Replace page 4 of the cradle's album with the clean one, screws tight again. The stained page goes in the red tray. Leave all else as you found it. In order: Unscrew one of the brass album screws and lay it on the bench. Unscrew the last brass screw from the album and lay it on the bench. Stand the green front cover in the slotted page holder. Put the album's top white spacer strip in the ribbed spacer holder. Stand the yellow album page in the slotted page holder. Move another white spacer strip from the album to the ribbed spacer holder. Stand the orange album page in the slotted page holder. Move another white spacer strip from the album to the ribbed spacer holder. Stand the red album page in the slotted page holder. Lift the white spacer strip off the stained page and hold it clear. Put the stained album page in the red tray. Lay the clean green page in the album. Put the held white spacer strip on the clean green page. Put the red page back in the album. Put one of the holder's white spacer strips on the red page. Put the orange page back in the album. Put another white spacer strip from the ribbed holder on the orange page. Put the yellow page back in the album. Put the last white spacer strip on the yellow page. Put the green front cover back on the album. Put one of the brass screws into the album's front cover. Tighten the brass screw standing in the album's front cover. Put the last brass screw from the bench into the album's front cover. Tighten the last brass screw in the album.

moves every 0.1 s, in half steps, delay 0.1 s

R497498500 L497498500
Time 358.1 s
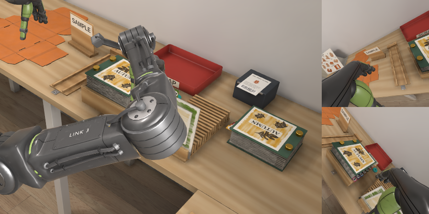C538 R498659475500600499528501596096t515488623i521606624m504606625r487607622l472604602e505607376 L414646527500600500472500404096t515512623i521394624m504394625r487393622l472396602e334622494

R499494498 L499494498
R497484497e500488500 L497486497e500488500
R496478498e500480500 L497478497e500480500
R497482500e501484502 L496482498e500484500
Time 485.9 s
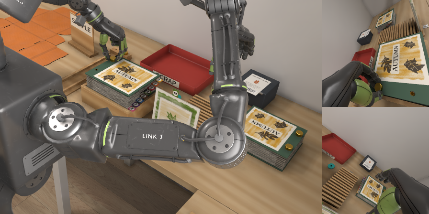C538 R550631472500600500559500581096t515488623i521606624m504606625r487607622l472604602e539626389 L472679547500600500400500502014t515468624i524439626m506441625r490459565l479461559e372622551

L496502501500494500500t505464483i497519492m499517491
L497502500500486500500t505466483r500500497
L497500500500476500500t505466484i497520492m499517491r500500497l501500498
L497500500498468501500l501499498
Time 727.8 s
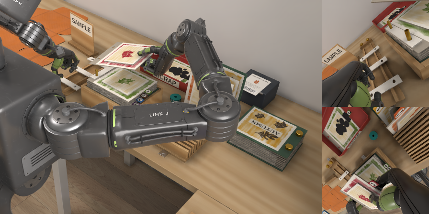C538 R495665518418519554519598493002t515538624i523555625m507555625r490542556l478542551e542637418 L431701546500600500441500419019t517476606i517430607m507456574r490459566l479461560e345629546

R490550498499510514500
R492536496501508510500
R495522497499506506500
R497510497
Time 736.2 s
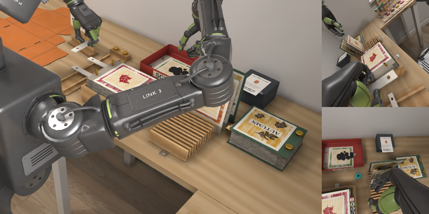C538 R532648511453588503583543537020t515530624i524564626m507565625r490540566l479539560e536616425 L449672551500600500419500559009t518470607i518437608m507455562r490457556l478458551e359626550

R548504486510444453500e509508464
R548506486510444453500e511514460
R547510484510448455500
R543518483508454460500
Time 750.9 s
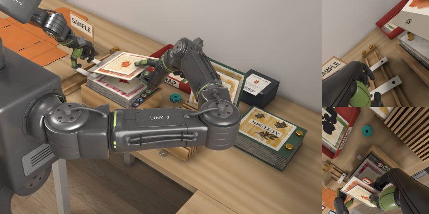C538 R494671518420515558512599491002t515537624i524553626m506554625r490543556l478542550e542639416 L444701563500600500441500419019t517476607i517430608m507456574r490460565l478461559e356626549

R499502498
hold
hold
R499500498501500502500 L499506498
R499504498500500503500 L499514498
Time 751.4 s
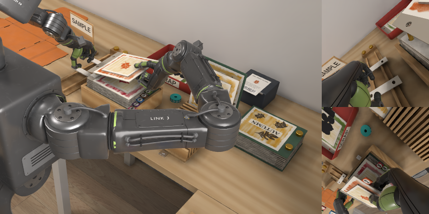C538 R494672518420515558512599491002t515537624i524553626m506554625r490543556l478542550e542640416 L444701563500600500441500419019t517476607i517430608m507456574r490460565l478461559e357626549

R499510498499502506500 L497522500500502500500
R496514498498502507500 L498528501
R496512498498502507500 L498528501e508510504
R497508500e500498500 L499524498
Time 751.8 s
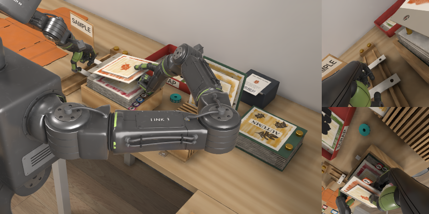C538 R493675518420512558507599490002t515537624i524553626m506554625r490543556l478542550e542642416 L443707563500600500441500420019t517476607i517430608m507456574r490460565l478461559e358629550

R499504498 L499514498502502499500
R499504498 L499508498
R499506498 L499504498500500500500
Rt504516494i497490496
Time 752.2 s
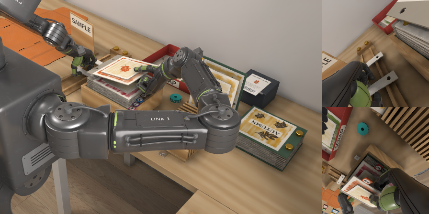C538 R493676518420512559507599490002t515537624i524553626m506554625r490543556l478542550e542641416 L443710563500600500440500420019t517476607i517430608m507456574r490460565l478461559e358630550

R500502497
R498502494
R497502497
hold
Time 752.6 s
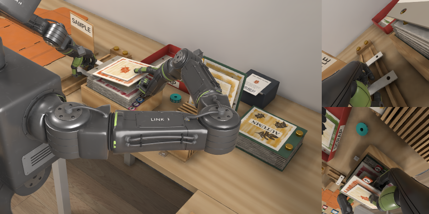C538 R493677517420512559507599490002t515537624i524553626m506554625r490543556l478542550e542642416 L444710563500600500440500420019t517476607i517430608m507456574r490460565l478461559e358630550

hold
hold
R500498500
hold
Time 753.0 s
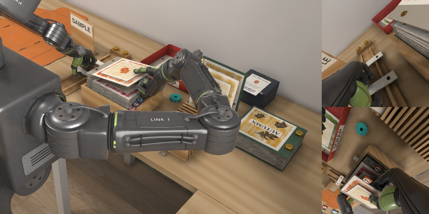C538 R493677518420512559507599490002t515537624i524554626m506554625r490543556l478542550e542642416 L444710563500600500440500420019t517476607i517430608m507456574r490460565l478461559e358630550

hold
R499498496
R499500498
R501500502
hold
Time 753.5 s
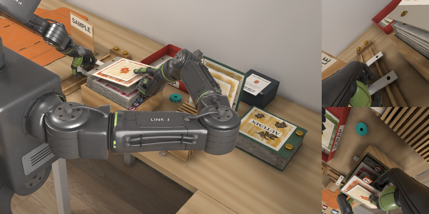C538 R493677518420512559507599490002t515537624i524554626m506554625r490543556l478542550e542642416 L443710563500600500440500420019t517476607i517430608m507456574r490460565l478461559e358630550

R499498498
hold
R499498496
hold
hold
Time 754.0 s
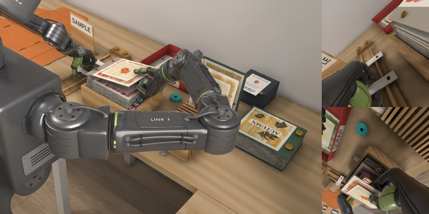C538 R493677518420512559507599490002t515537624i524554626m506554625r490543556l478542550e542642416 L443710563500600500440500420019t517476607i517430608m507456574r490460565l478461559e358630550

Lt501495500i501505500
hold
Li500505500
Li500505500
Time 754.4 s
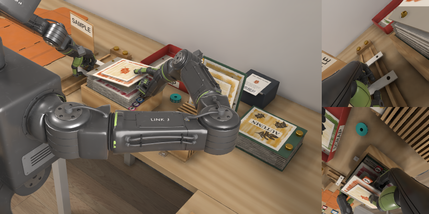C538 R493677518420512559507599490002t515537624i524554626m506554625r490543556l478542550e542642416 L443710563500600500440500420012t518472607i518435608m507456574r490460565l478461559e358630550

Lt500499500i501505500
Lt500498500i501505500
Lt499501499i500501499
Lt500498498i500502498m500500499r500500499l501500499
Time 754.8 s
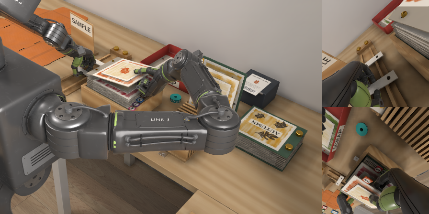C538 R493677518420512559507599490002t515537624i524554626m506554625r490543556l478542550e542642416 L444710563500600500440500420010t518472607i518438609m507456574r490460565l478461559e358630550

Lt500495497i500504497m500500497r500500497l501500497
Li501505498
Rt503516494m500494497 Lt500494498i501507497m500500497r500500497
Lm500500497r500500497l500500498
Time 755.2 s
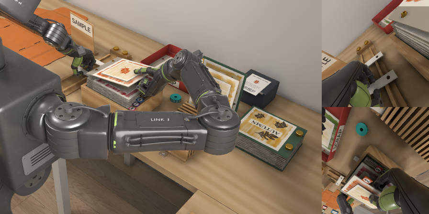C538 R493677518420512559507599490002t515537624i524554626m506554625r490543556l478542550e542642416 L443710563500600500440500420009t518470606i518437608m507456570r490460562l479461556e358630550

Lm500500497l500500498
Lm500500497r500500497l500499498
hold
Lm500500497r500499497l500499498
hold
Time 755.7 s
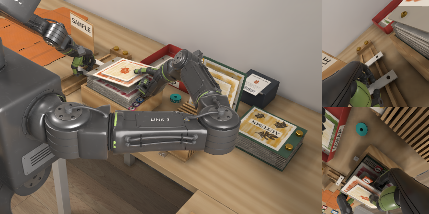C538 R493677518420512559507599490002t515537624i524554626m507554625r490543556l478542550e542642416 L443710563500600500440500420009t518470606i518437608m507456567r490460559l479460554e358630550

Lm500500497l500499498
Lr499499499l500499498
hold
Lm500499499r500499499
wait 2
R499494498494496487500t501508498i499495498m500497499 L499498498r499499499
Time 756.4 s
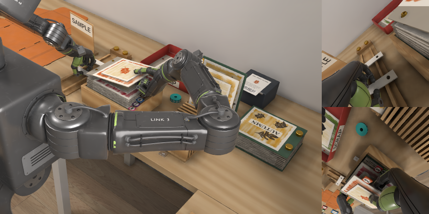C538 R493677518420512559507599490002t515537624i524554626m507554625r490543556l478542550e542642416 L443710563500600500440500420009t518470606i518437608m507455563r490458556l478458551e358630550

R502492499488492473500t499500500i500499500m500499500 L499494498
R508492504483494467500t500498500i500502500m500502500 L499484498
R518496509482498466500t500496500i500504500m500504500 L499470498
R525496518485500473500t501492499i501513500m500510499r500499502l500499501 L499458498500502500500
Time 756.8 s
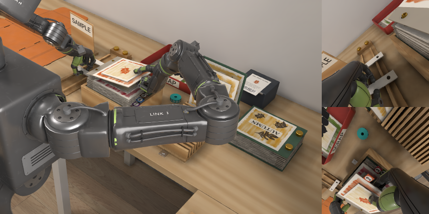C538 R495677518422532553526595481005t515535625i524555626m507556625r490543556l478542550e541634423 L443708563500600500440500420009t518470607i518437608m507455563r489457556l478458551e357629550

R531498524490502485500i500511499m500509500r500500504l501498505 L500448497500506500500
R532498526492504491500t500496500i500506499m500505500r500499504l500499504 L501442494500516500500
R532498523494504492500m499501500r501497504l501498504 L499438490500526500500e473474486
R532500513i500499500r500498504l501499504 L498440486500538500500e470472483
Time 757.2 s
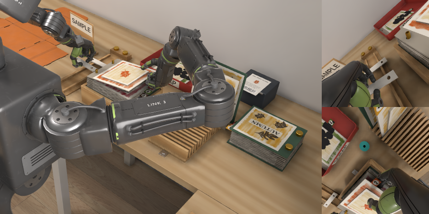C538 R503678524427546552537589473022t515528624i524565625m507565625r490541561l478540555e539632430 L444695563500600500432500427009t518470607i518437608m507455563r489457556l478458551e353624548

R533506501499502496500t500501500r500499505l501499504e498494501 L500442484500546500500
R527512495l500500503e502502496 L502444483500552500500
R520516493l500500502e503510495 L502446483500554500500
R510524494r500500501e502510496 L504454483502556499500
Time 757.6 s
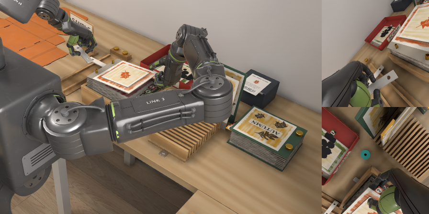C538 R508681524429547552538588472021t515529624i524565625m506565625r490540565l478539559e539632429 L444684559500600500410500456009t518470607i518437608m507455563r489457556l478458551e347620545

R506524495e502510499 L506462485502556499500
R505518493 L507472484500556500500
R509510492 L509478482500556500500
R515504487 L509484482500556500500
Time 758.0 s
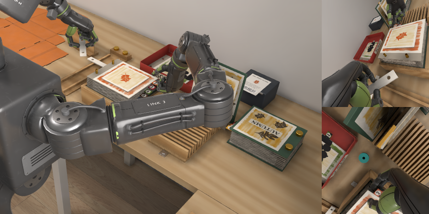C538 R510685523429547552538588472021t515529624i524565625m506565625r490540566l479539559e540634428 L445678557500600500400500491009t518470607i518437608m507455563r489457556l478458551e347622545

R518492485 L510484484500554500500
R514470486 L510484484500554500500
R509446489 L509484482502554499500
R503426495 L507486484502550499500e535504510
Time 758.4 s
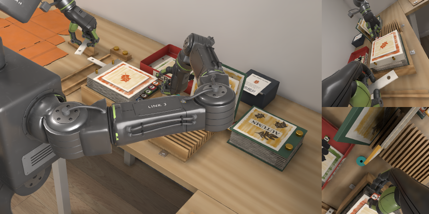C538 R513681521429547552538588472021t515529624i524565625m506565625r490540566l479539559e540632426 L448675553500600500405500531009t518470607i518437608m507455563r489457556l478458551e352625548

R500412497 L507488486500544500500
R500408497500498500500e491458505 L505488491500534500500
R503412497502492496500 L503492495500522500500
R517426496503478482500
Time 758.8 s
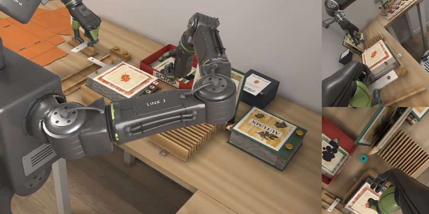C538 R514661520428548551540588473021t515529624i524565625m506564625r490540566l479539559e538624426 L449672551501600500418501558009t518470607i518437608m507455563r489457556l478458551e358625549

R532442494506462469500 L500498497
R542454494505452459500
R546460493507446455500
R546464493507444452500
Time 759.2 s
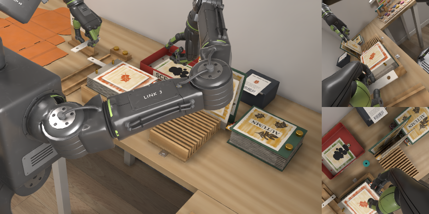C538 R523651519431566529568573495021t515529624i524565625m506564625r490540566l479539559e536618430 L449672551501600500419501559009t518470607i518437608m507455563r489457556l478458551e359625550

R546470490507442452500
R548478491509442451500e493480495
R549490490509444451500e500486487
R551498489507444452500e505498481
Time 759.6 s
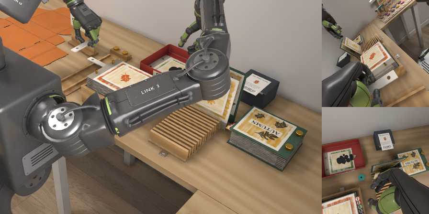C538 R533648517447584509583549527021t515529624i524565625m506564625r490540566l479539559e534614429 L449672551501600500419501558009t518470607i518437608m507455563r489457556l478458551e359625550

R551502489508444454500e509506474
R551506489508442454500e511510467
R549506487508444454500
R545512486507450458500
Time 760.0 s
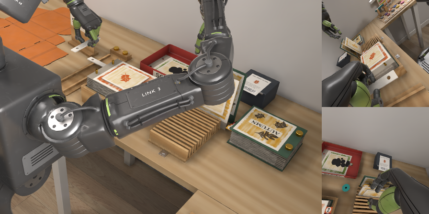C538 R547650514482598498572515567021t515529624i524565625m506564625r490540566l479539559e537616423 L449672551501600500419501558009t518470607i518437608m507455563r489457556l478458551e359625550

R540520485505460465500
R530524486503476479500
R517524489502490490500
R505514493
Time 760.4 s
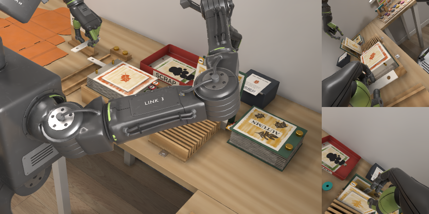C538 R554654512499600498559502581021t515529624i524565625m506564625r490540566l479539559e539621416 L449672551501600500419501558009t518470607i518437608m507455563r489457556l478458551e359625550

R500504497
hold
hold
hold
hold
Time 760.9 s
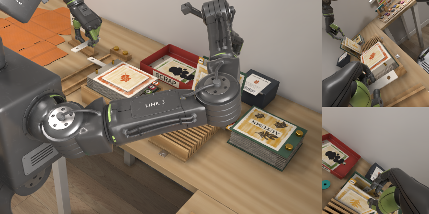C538 R555655511499600499559501581021t515529624i524565625m506564625r490540566l479539559e539621416 L449672551501600500419501558009t518470607i518437608m507455563r489457556l478458551e359625550

hold
R496498498
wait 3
R500510500 L506500492501502502500
R500524500 L518504485500502503500
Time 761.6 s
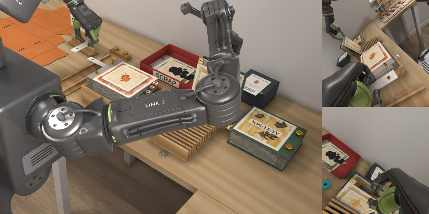C538 R554656512499600499559501581021t515529624i524565625m506564625r490540566l479539559e539621416 L450673551500600500419500559009t518470607i518437608m507455563r489457556l478458551e359625550

R502534499 L535508473498500504500
R502536499501500502500 L547512466498500504500
R497532497 L552514462498500504500e555492503
R495524494 L549514465498500504500t501495498
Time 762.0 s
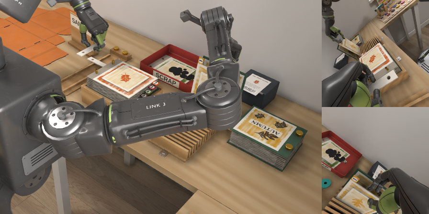C538 R555663512499600499559502581020t515529624i524565625m506564625r490540566l479539559e540625415 L458675545497600499419499559009t518470607i518437608m507455563r489457556l478458551e369624551

R492520491498500501500 L537514472
R490520488e501502492 L525518479498502501500
R488520486m501502501e501502489 L515518487
R490518488e503508487 L509518492
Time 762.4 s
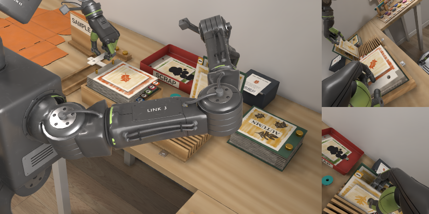C538 R553668509498600499559502581020t515529624i524565625m506564625r490540566l479539559e541626413 L466679539495600498420497560009t519470607i518438608m507455563r489457556l478458551e376625551

R491516489e502508490 L503514495
R492512491e501502494 L502508496
Re500500497
Rm500499500
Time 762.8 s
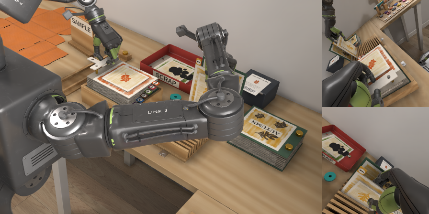C538 R552671508498600499559502581021t515529624i524565625m507565625r490540566l479539559e541627411 L467682539495600498420498560009t519470607i518438608m507455563r489457556l478458551e377625551

L497498500
hold
hold
hold
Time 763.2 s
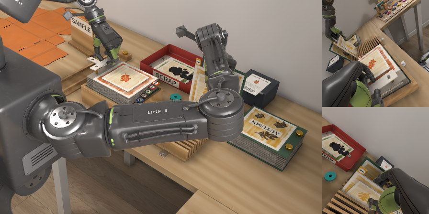C538 R552671508498600498559503581020t515529624i524565625m507564625r490540566l479539559e541627411 L466682539495600498420498560009t519470607i518438608m507455563r489457556l478458551e377625551

L497502500500502500500
Rr500500501 L497504500501504502500
L499506498501504502500
L499506498500504500500
L499506498500504500500
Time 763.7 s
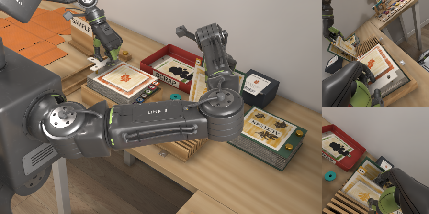C538 R552671508498600498559503581020t515529624i524565625m507564626r490540566l479539560e541627411 L466683539494600498421497562009t519470607i518438608m507455563r489457556l478458551e378626551

hold
L499500498
L497502500
Rr500500499 L497504500
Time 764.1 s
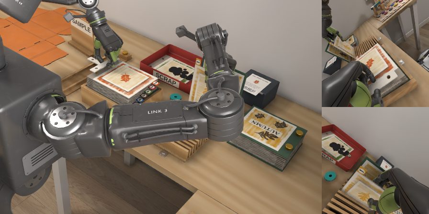C538 R552671508498600498559502581020t515529624i524565625m507564626r490540566l479539560e541627411 L466684539494600498422497563009t519470607i518438608m507455563r489457556l478458551e378627551

L497504500
hold
hold
hold
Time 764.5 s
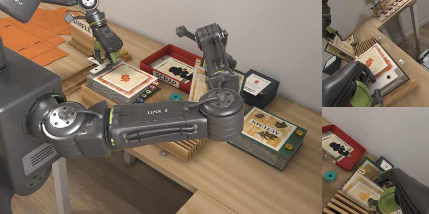C538 R552671508498600498559503581020t515529624i524565625m507564625r490540566l479539560e541627411 L466685539494600498422497563009t519470607i518438608m507455563r489457556l478458551e378627552

Rr500500501 L499498498
L499500498
L499504498
L499506498
L499506498
L497506500
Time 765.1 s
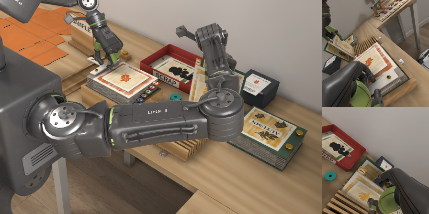C538 R552671508498600498559503581020t515529624i524565625m507564625r490540566l479539560e541627411 L467686539494600498422497563009t519470607i518438608m507455563r489457556l478458551e378628552

L497504500t499493496i501506498
hold
hold
hold
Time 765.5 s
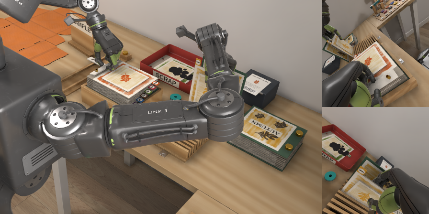C538 R552671507498600498559502581020t515529624i524565625m507564625r490540566l479539560e541627411 L467687539494600498422497563008t519470607i518439607m507455563r489457556l478458551e378628552

hold
Rt500505500i500496500m500494500 Lt500495497i501505499
Lt500498499i500502500
Rt500505500i500496500m499494500 Lt500501500i500499500
Rt500505500i500496500m499494500 Lt500504501i500497500
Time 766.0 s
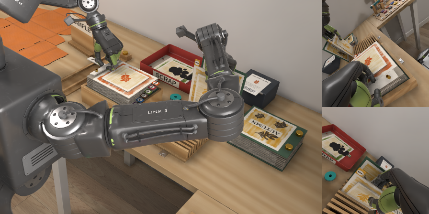C538 R552671507498600498559503581011t515534624i524561625m507558626r490540566l479539560e541627411 L467687539494600498422497563009t519470608i518439608m507455563r489457556l478458551e378628552

Rt500504500i500496500m500494500 Lt499506500i499495499
Rt500504500i500496500m500494500 Lt499506499i499491499m500501505r500500503l500502504
Rt499500500i500495500m500499499 Li499494500m500502507r500501504l500501503
Lt499501499m500502508r501502507l501502506
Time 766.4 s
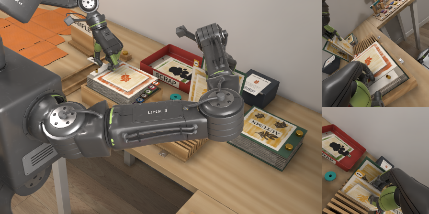C538 R552671508498600498559503581005t515535625i524556625m506554626r490540566l479539560e541627411 L466687539494600498422497563019t518477607i517431607m507456567r489458558l478460553e378628552

Rt500500499i500495500 Lm499500506r500501504l501500503
Rt500505499i499499500m500498499 Lm499499504r500499504l500500503
Rt501511497i499497499m500495498r500500498l500500499 Lr500500502l500500502
Rt502517494i498495497m500493497r500500497l501500497 Lr500500502
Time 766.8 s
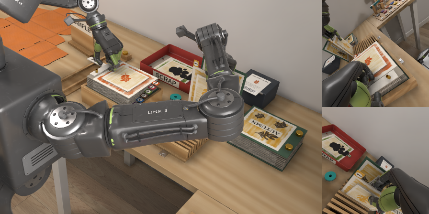C538 R552671508498600498559503581003t515536625i524554626m506554625r490540566l478539559e541627411 L466687539494600498422497563019t517477607i517430607m506456573r490458564l478460557e378628552

Rt502517494i498493497m499492496 Lm500500501
Rm499491496r500500497l501501497 Lr500501501l501500501
Rr500500497l501501497 L499496498r500501501
L499490498
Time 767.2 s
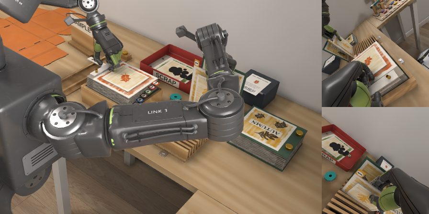C538 R552672508498600498559503581002t515537624i523554625m506553625r490540562l479540555e541627411 L467687539494600498422497563019t517477607i517430607m506456574r490460565l479461559e378628552

Rr500500497l500500498 L497482500502498496500r500500501
R496494498 L493470501502494493500
R496490498t501516494m499492496r500501497l500500498 L488460505502490493500e473480496
R497482500 L477454516502482493500e461474494
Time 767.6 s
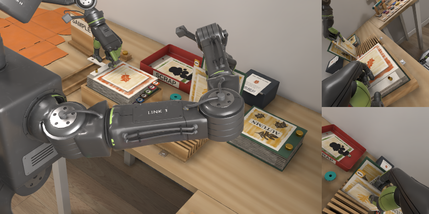C538 R552671507498600498559503581002t515537624i523554625m506554625r490540559l479540553e541627411 L465680540498600500419499558019t517477607i517430607m506456574r490460566l479460559e375626551

R497472500 L466458528502474496500e450476493
R497460500500500503500t501516495r500501498l500501499 L459472547500462497500e444484492
R498450501500502503500 L461488566502452499500
R497436505499508508500 L470504580500442500500
